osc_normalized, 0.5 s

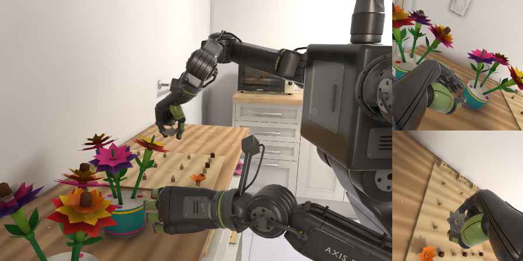R 435 -224 166, -11 -14 -98, 84 -55 -2, 16, tips 15 25 124, 15 69 126, 6 43 74, -10 41 66, -22 39 60. L 448 141 130, 30 -87 -40, -95 -25 -16, 11, tips 15 -34 124, 21 -60 125, 4 -60 125, -12 -60 122, -28 -62 109. Base. Camera 442 786 419, -7 -97 -23, -100 7 1

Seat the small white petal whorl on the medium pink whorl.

[0.284, 0.639, 0.303, -0.057, 0.102, 0.568, 0.66, 0.000, 0.000, 0.000, 0.000, 0.000, 0.000, 0.000, 0.000, 0.000, 0.000, 0.000, 0.000, 0.000, 0.000, 0.000, 0.000, 0.005, 0.000, 0.000, 0.000, 0.000, 0.77, 0.000, 0.000, 0.000, 0.000, 0.000, 0.000, 0.000, 0.000, 0.000, 0.000, 0.000, 0.000, 0.000, 0.000, 0.000, 0.000, 0.000, 0.000]
